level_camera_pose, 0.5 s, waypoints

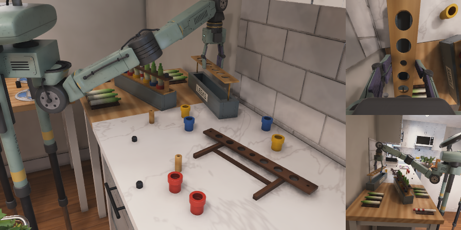R 168 348 1210, 0 100 0, -96 0 -26, 57. Base. Camera 512, 0 44 90, 100 -1 0
R542587552500600500404500474057 B500500500

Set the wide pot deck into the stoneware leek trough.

R542589553500600500404500474048
